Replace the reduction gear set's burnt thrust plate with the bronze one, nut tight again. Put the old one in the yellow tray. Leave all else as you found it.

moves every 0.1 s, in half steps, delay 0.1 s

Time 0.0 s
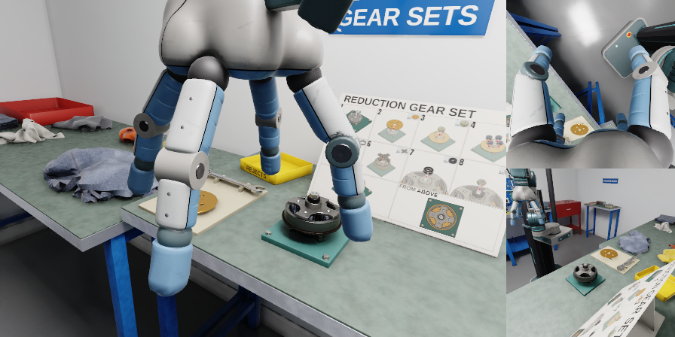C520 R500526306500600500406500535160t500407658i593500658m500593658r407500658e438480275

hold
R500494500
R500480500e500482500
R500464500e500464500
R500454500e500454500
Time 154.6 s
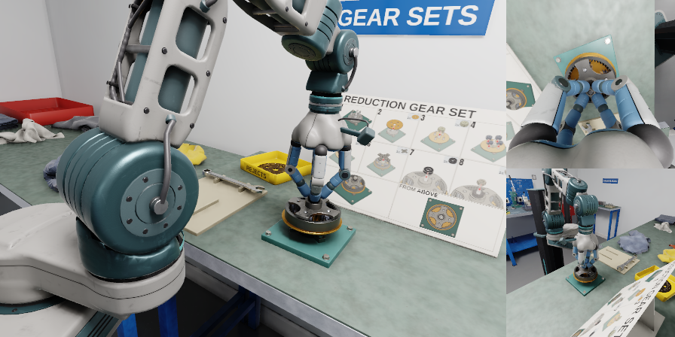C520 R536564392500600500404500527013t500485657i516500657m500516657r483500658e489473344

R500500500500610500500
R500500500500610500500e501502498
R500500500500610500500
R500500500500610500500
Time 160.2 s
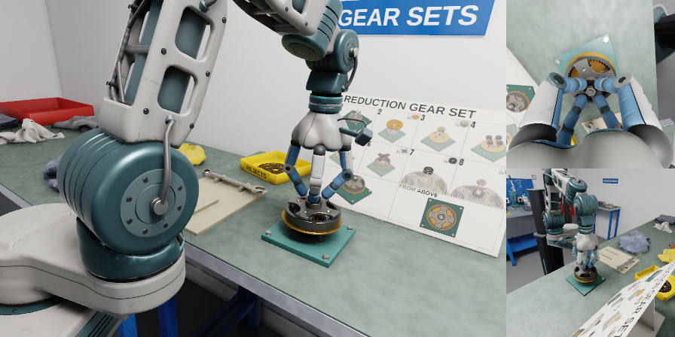C520 R536564392500600500401500513026t500478657i522500657m500523658r477500658e489473344

R499500502500434500500
R498500499500474500500t500504500i495500500m500494500r505500500
R501500498500494500500t500506500i494500500m500494500r505500500
Rt500506500i494500500m500494500r501500500
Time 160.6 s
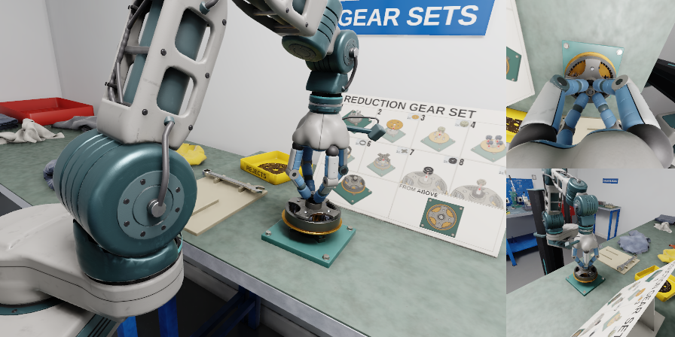C520 R536564392500600500404500473016t500482658i518500658m500517658r481500658e489474344

R500500500500498500500t500501500i498500499m500498499r503500499
R500500500500506500500t500504497i492500495m500492495r508500496
R500502500500544500500t500507495i486500492m500486492r515500493
R500500500500586500500t500510494i483500491m500483491r517500491
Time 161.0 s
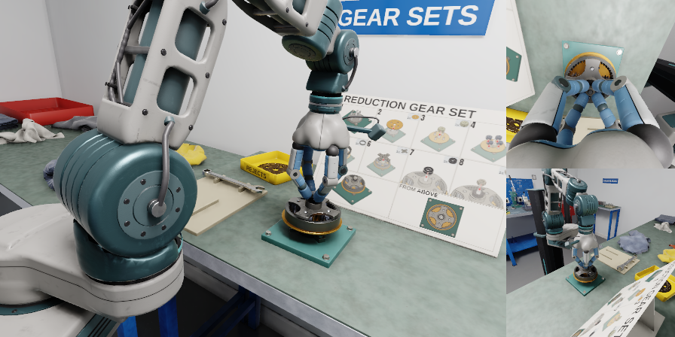C520 R536564392500600500403500477013t500484658i517500658m500516658r482500658e489474344

R500500500500608500500
R500500500500614500500e501500498
R500498500500614500500
R500500500500612500500
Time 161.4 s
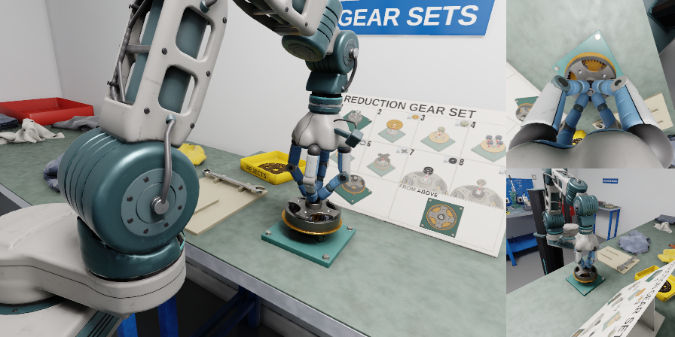C520 R536564392500600500415500552012t500484657i516500658m500515658r483500658e489473344

R500500500500612500500
R500498500500612500500
R500500500500612500500
R501500498500614500500
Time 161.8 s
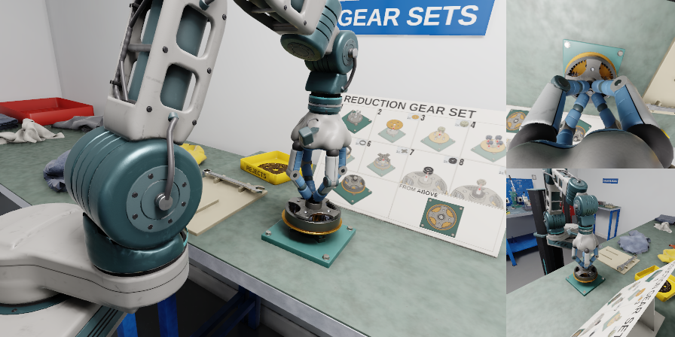C520 R536564393500600500480500598012t500484657i516500658m500515658r483500658e488472345

R501500498500614500500e500502500
R501500498499612502500
R501498498499612502500
R500500500500614500500
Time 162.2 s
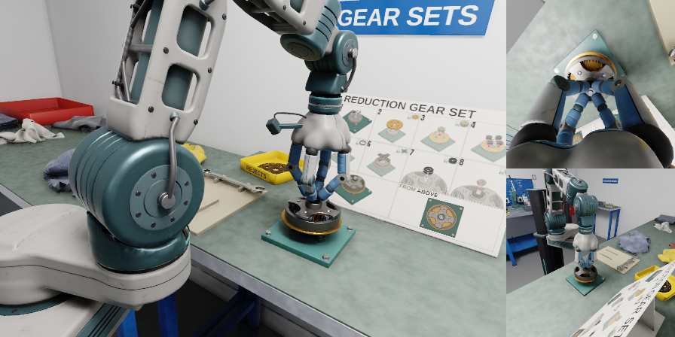C520 R536564393500600500558500581012t500484657i516500658m500515658r483500658e488472346

R501500498500614500500
R499500497500612500500
R498500499500612500500
R498500499500612500500e500498500
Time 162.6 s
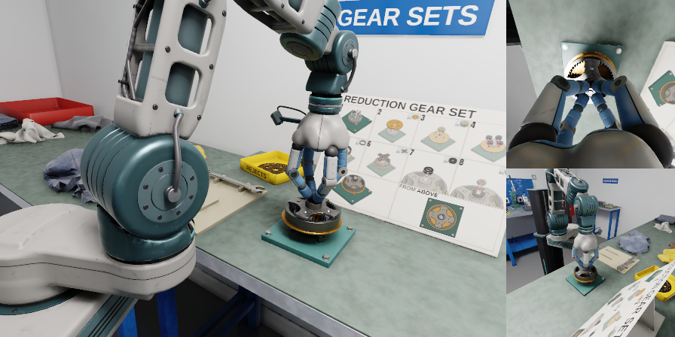C520 R536564393500600500599500512012t500484657i516500658m500515658r483500658e487471347

R498500499500612500500
R499500497500612500500
R498500499500612500500
R498500499502612501500
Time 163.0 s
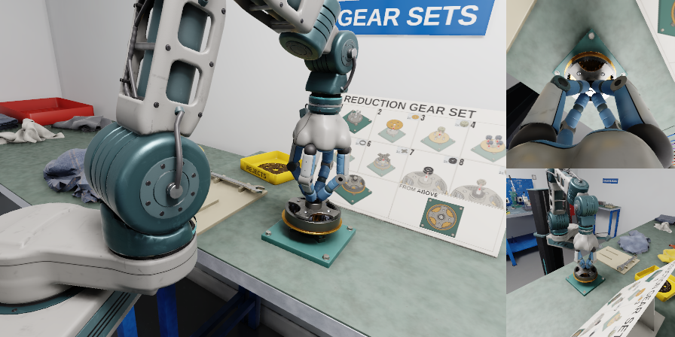C520 R536564393500600500577500436012t500484657i516500658m500515658r483500657e487471348

R498500499502612501500
R498500499500614500500
R500500500500614500500e498500505
R500500500500604500500
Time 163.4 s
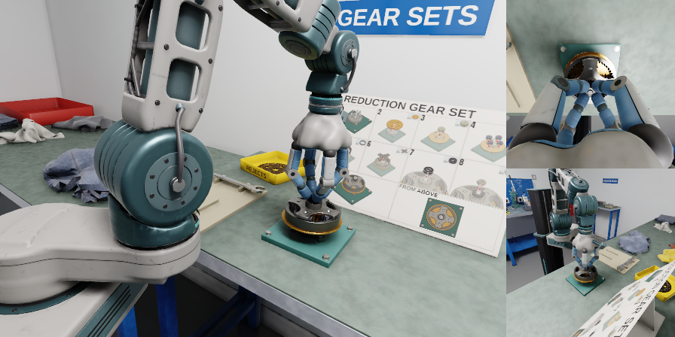C520 R536564392500600500505500400012t500484657i516500658m500515658r483500658e486470350

R500500500500566500500
R499500502500526500500
hold
hold
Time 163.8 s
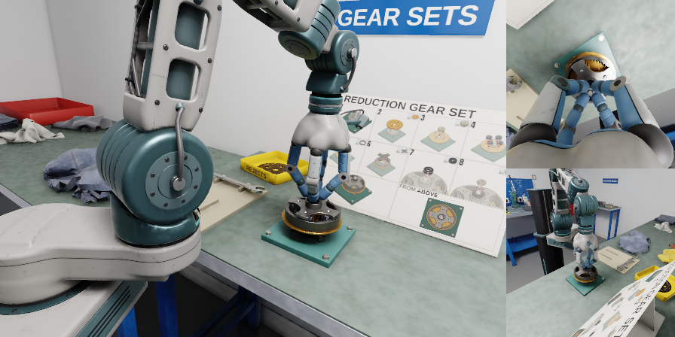C520 R536564392500600500466500406013t500483657i515500657m500515658r484500657e485470350

Rt500507497i489500494m500488494r511500495
Rt500502499i496500498m500496498r504500498
R500500500500498500500t500499500i501500500m500501500r499500500
R500498500t500497500i503500500m500503500r497500500
R500484500500498500500t500495500i505500500m500505500r495500500
R497470503500496500500t500484500i517500499m500518499r484500500
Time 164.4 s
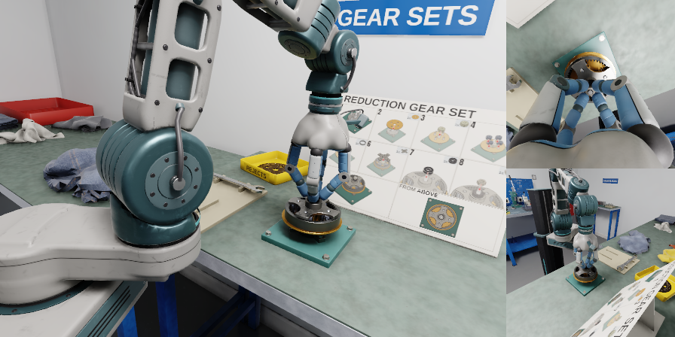C520 R536564392500600500467500406017t500481657i517500658m500517658r482500658e485470350

R485470520500482500500t500487500i515500500m500515499r486500500
R470482539500462500500i511500500r490500500
R453496562500440500500t500498500i504500500m500503500
R439506578500424500500
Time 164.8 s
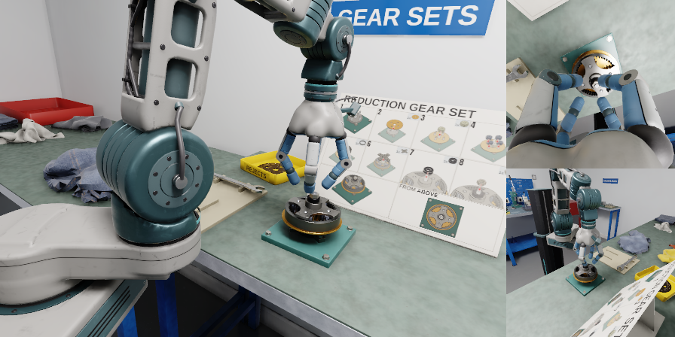C520 R533559396500600500480500402045t500468657i532500658m500532657r468500658e483469350

R433512586500416500500
R433514588500414500500
R433512588500412500500e502508545
R433512588500412500500
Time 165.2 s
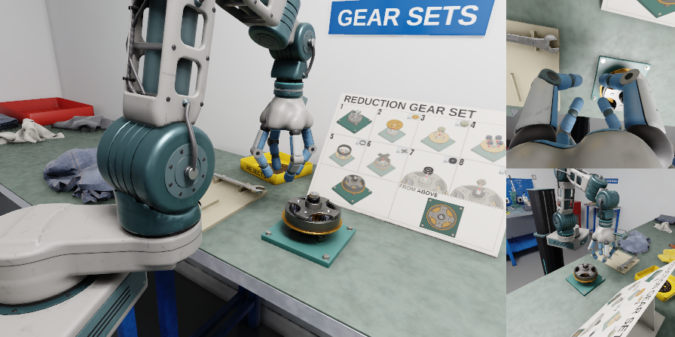C520 R520561414500600500539500408046t500467657i533500657m500532658r467500658e481470358

R433512586500414500500
R433512588500414500500
R431512588502414501500
R434514585502414501500
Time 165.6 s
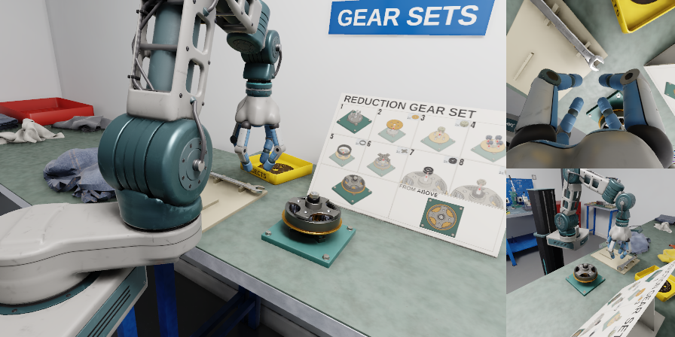C520 R505563432500600499586499449046t500467657i533500657m500532658r467500658e480472370

R438520580502420501500
R444526572500430500500
R464532547500452500500
R483534523500476500500
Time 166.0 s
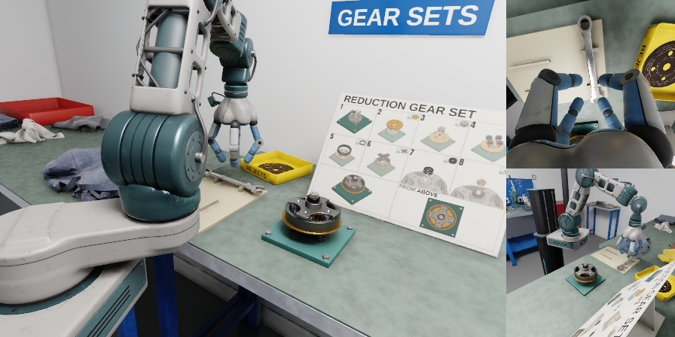C520 R492568449500600500600500506046t500467657i533500657m500532658r467500658e477475384

R496522505
hold
hold
hold
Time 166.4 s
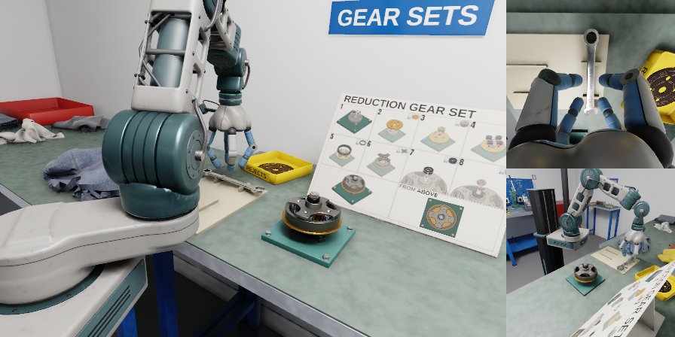C520 R490572452500600499599500517046t500467657i533500657m500532658r467500658e477477388

R502500501
R500508500
R500524500
R500536500
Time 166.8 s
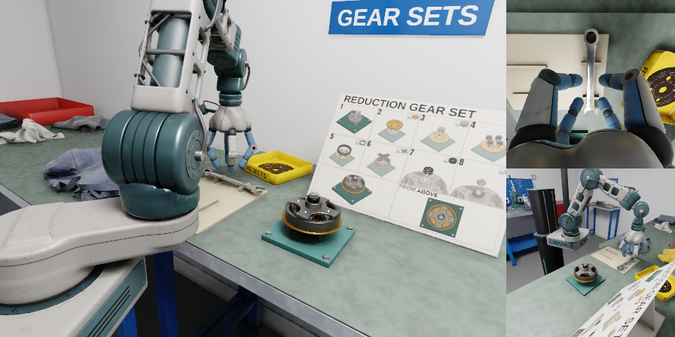C520 R490574452500600500599500516046t500467657i533500657m500532658r467500658e477477388

R500540500
R500534500
R500526500
R500516500
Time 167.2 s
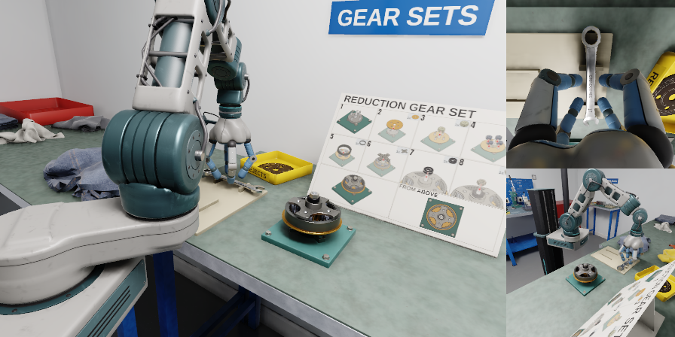C520 R490581452500600499599500516046t500467657i533500657m500532658r467500658e477479391

hold
hold
R500500500t500505500i495500500m500495500r505500500
hold
Rt500505500i495500500m500495500r505500500
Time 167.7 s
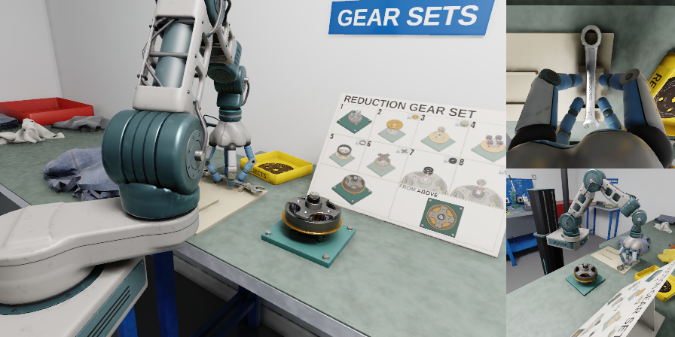C520 R490583452500600500599500516044t500468657i532500657m500532658r468500658e478479392

Rt500505500i495500500m500495500r506500500
Rt500505500i495500500m500495500r505500500
Rt500505500i495500500m500495500r505500500
Rt500505500i495500500m500495500r506500500
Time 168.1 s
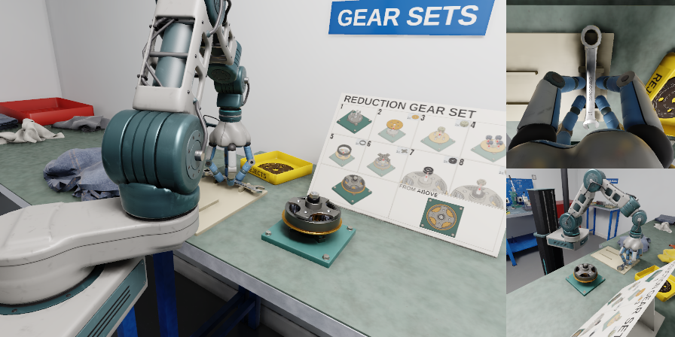C520 R490583452500600500599500516031t500475657i526500657m500525658r475500658e478479392

Rt500505500i495500500m500495500r503500500
Rt500503498i494500497m500494497r506500497
Rt500504498i492500496m500491496r509500496
Rr508500496
Rt500504498r507500497
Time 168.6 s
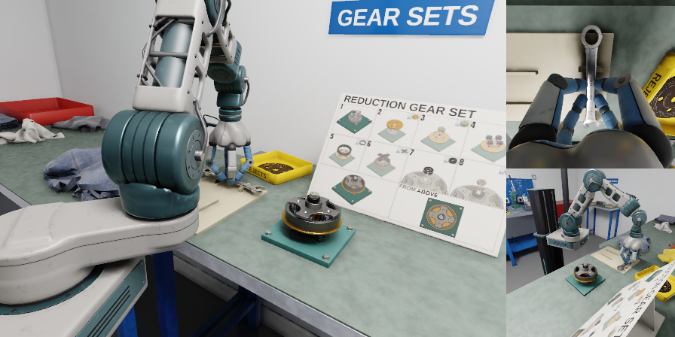C520 R490582452500600500599500516021t500480657i520500656m500520657r480500657e478479392

Ri495500498m500495498r506500498
Rt500503498i494500497m500494497r507500497
Rt500504499i493500497m500492497r508500497
Rt500504498i492500496m500491496r509500496
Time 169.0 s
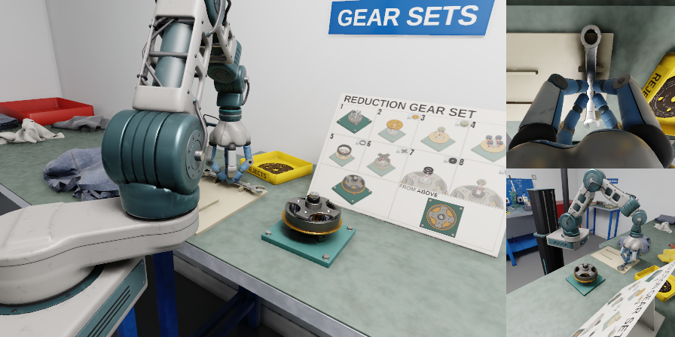C520 R490582452500600500599500516016t500482655i518500655m500518656r482500656e478479392

R500494500t500505498i490500496m500490495r510500495e503502488
R500476500t500506497i489500495m500489494r511500494
R501448498i488500495m500488494r513500494
R503420497t500507496i487500493m500487493r514500493
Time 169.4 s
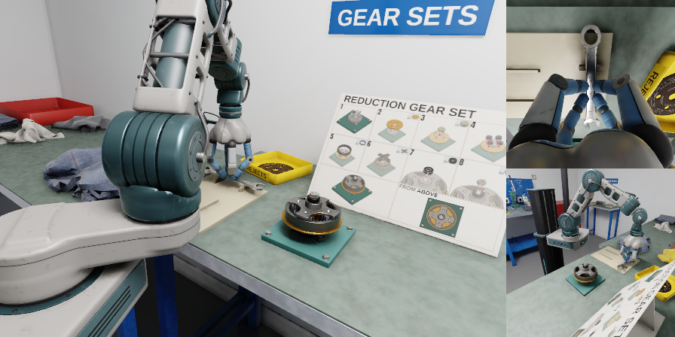C520 R490579452500600500599500516016t500483656i518500656m500518656r482500656e478480391

R515412487500496500500t500508496i486500493m500485492r515500492
R533418469500492500500t500509496i485500492m500484492r516500492
R553440454500488500500i484500492m500483491r517500491
R568466440500484500500t500510495i483500491m500482490r518500490
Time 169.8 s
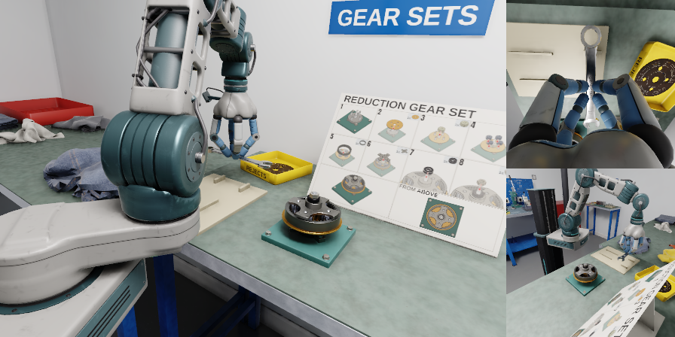C520 R495562448500600500598500520016t500483656i517500656m500517656r482500656e478475382

R576486431500480500500t500511494i482500490m500481489r519500489
R582496429500480500500t500512494i481500489m500480488r520500488
R582500429498480499500t500512493i480500488m500479487r521500487
R579500430498480499500t500513493i479500488m500478487r522500487
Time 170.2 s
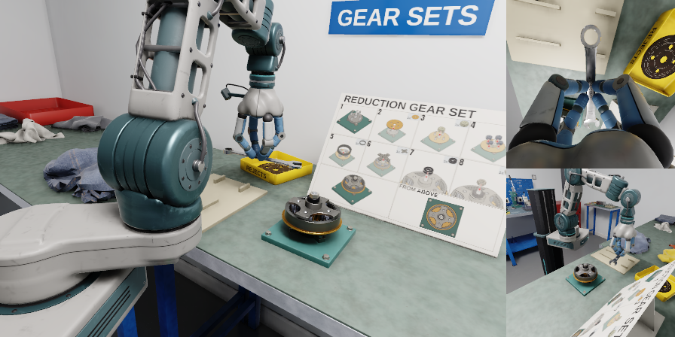C520 R511559433500600501594500534016t500483656i517500656m500517656r482500656e482473371

R579498430498480499500i478500487m500477486r523500486
R580498428500480500500t500514492i477500486m500476485r524500485
R579500430500480500500t500515492i476500485m500475484r525500484e530508463
R579500430498480499500t500516491i475500484m500474483r526500483
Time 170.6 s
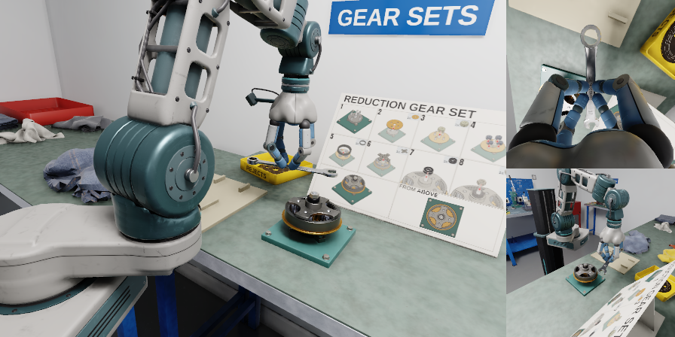C520 R528559418500600501588500548015t500483655i517500656m500517656r483500656e487473363

R579498430498480499500i474500483m500473482r527500482
R579498430500480500500
R579498430501480498500
R576498431501480498500
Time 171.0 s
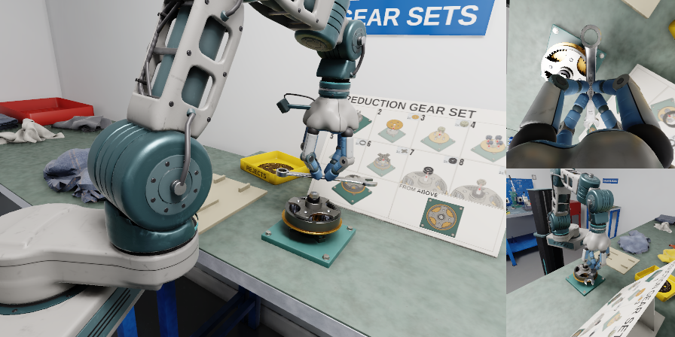C520 R545559403499600500580500560015t500483655i517500656m500517656r483500656e493474357

R564498443498484499500
R549500458498488499500
R528500475
R511498490501498498500
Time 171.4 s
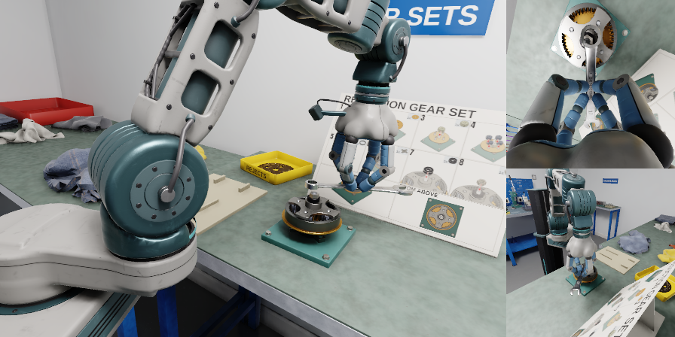C520 R557559392499600500573500569015t500483655i517500656m500517656r483500656e499477353

hold
hold
R499508502
R498516499
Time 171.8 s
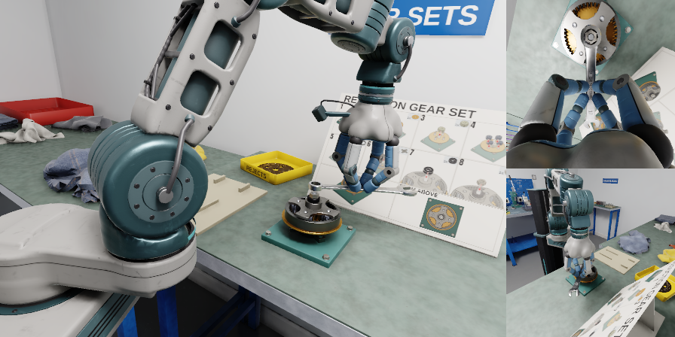C520 R558559392500600500572500569015t500483655i517500656m500517656r483500656e500477352

R498516499498502499500
R500510500
R499508502500500500500
R500508500
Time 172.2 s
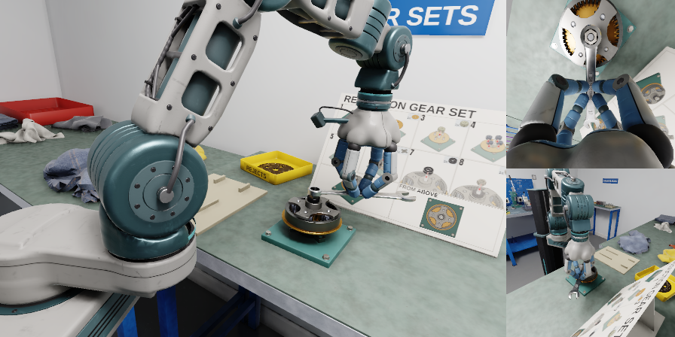C520 R558562392500600500573500568015t500483655i517500655m500517656r483500656e500477353

hold
hold
hold
R499498488500516500500
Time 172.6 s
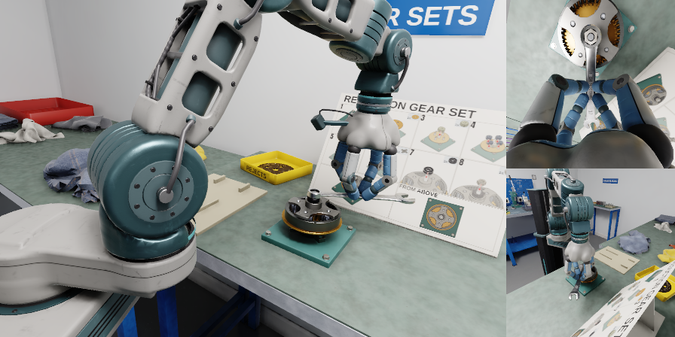C520 R558563392500600500573500569015t500483655i517500655m500517656r483500656e501477353

R495498476500532500500
R494498469500540500500
R491500470500542500500
R491500472500540500500
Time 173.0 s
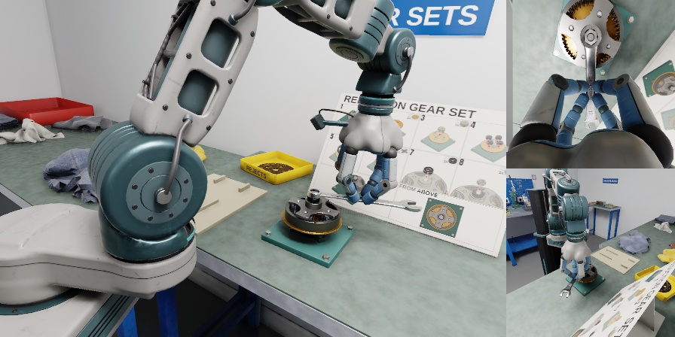C520 R557563387500600500586500551015t500483655i517500655m500517656r483500656e499476351

R488498473500540500500e490494478
R486498472500540500500
R485498474500540500500
R483500475499540502500
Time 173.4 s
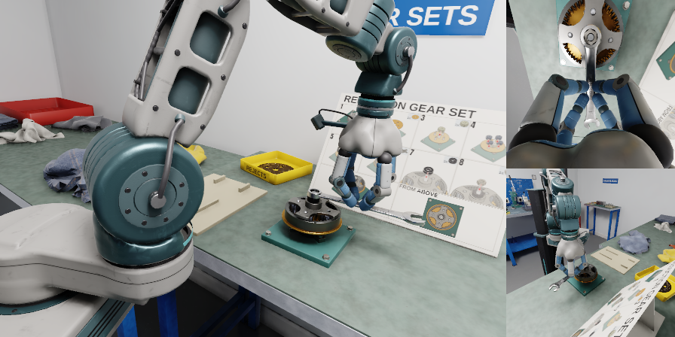C520 R555563381501600500597499524015t500483655i517500655m500517656r483500656e496474346

R480500476499540502500
R479498478500542500500
R477498479500542500500
R476500481500542500500
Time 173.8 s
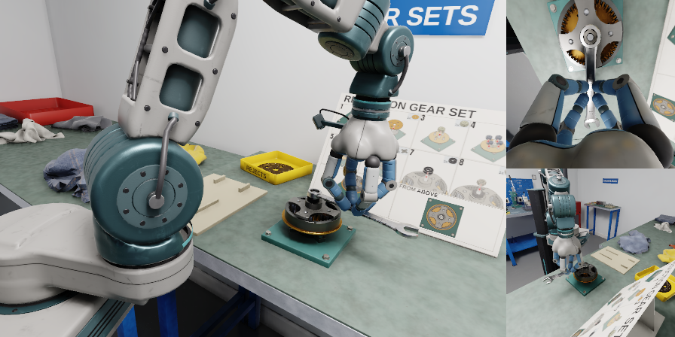C520 R551563376501600500600499495015t500483655i517500655m500517656r483500656e493472343

R475500482499542502500
R472498483499542502500
R472500485499542502500
R471500487500542500500
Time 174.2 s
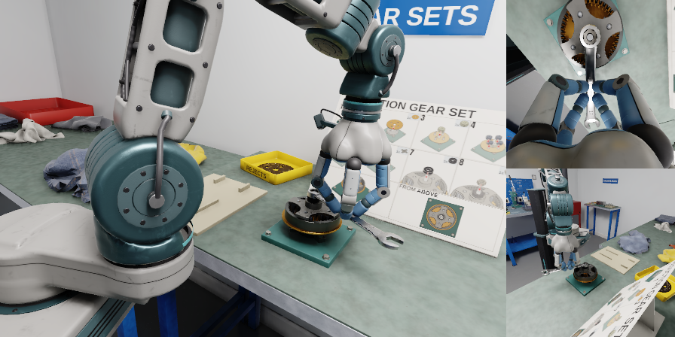C520 R546563373500600500594500467015t500483655i517500655m500517656r483500656e488470340

R470498489500542500500
R468498493499542502500
R466500494501544503500e480496485
R465500495501544503500
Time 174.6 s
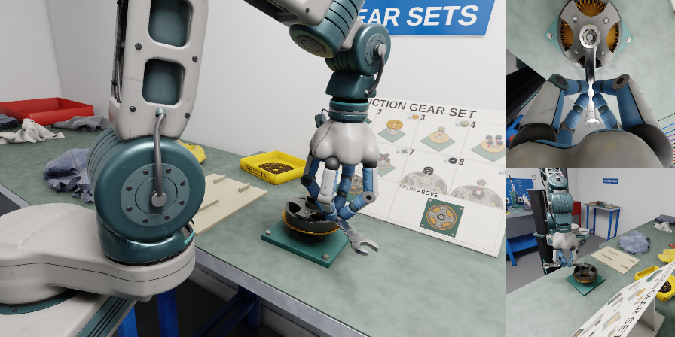C520 R540563371501600500581499442015t500483655i517500655m500517656r483500655e483469338

R466498498499544502500
R464500502499544502500
R463500504501544503500
R464500506501544503500
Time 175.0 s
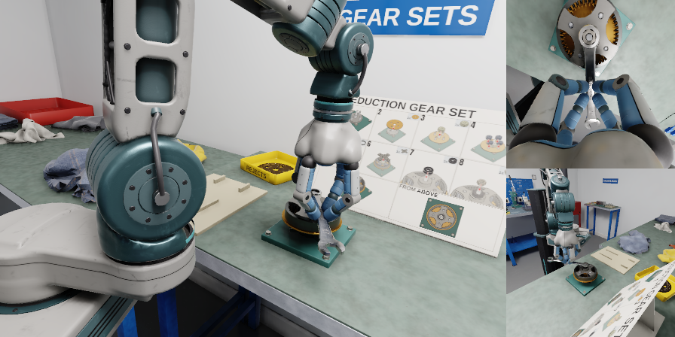C520 R534563371501600500561499421015t500483655i517500655m500518656r483500655e478468336

R466500507499544502500
R473500508499536502500
R480500506501526503500
R484500506501520503500
